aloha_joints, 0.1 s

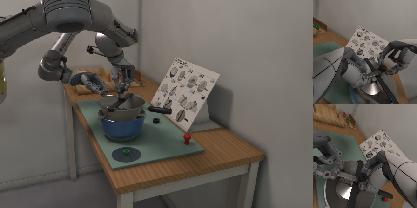R joints 106 75 -106 113 -86 35 -159, 562 -167 220, 0 0 -100, 78 63 0, 26, tips 15 29 134, 26 72 136, 7 71 136, -11 43 72. L joints 110 16 -99 126 -145 99 22, 498 -113 198, 55 -67 -50, -78 -63 0, 7, tips 16 -34 134, 17 -67 135, 7 -47 80, -11 -43 71. Torso joints 743. Base. Camera 220 -1248 560, 40 85 -34, 91 -41 4
[1.926, 0.283, -1.726, 2.198, -2.523, 1.723, 0.390, 0.07, 0.016, -0.034, 0.134, 0.017, -0.067, 0.135, 0.007, -0.047, 0.080, -0.011, -0.043, 0.071, 1.847, 1.306, -1.851, 1.969, -1.499, 0.610, -2.774, 0.25, 0.015, 0.029, 0.134, 0.026, 0.072, 0.136, 0.007, 0.071, 0.136, -0.011, 0.043, 0.072, 0.743, 0.000, 0.000, 0.000]

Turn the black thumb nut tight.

[1.926, 0.283, -1.725, 2.199, -2.523, 1.723, 0.391, 0.06, 0.016, -0.034, 0.134, 0.017, -0.067, 0.136, 0.007, -0.047, 0.080, -0.011, -0.043, 0.072, 1.901, 1.283, -1.874, 2.007, -1.655, 0.663, -2.470, 0.11, 0.015, 0.031, 0.133, 0.025, 0.068, 0.135, 0.007, 0.070, 0.135, -0.011, 0.043, 0.072, 0.743, 0.000, 0.000, 0.000]
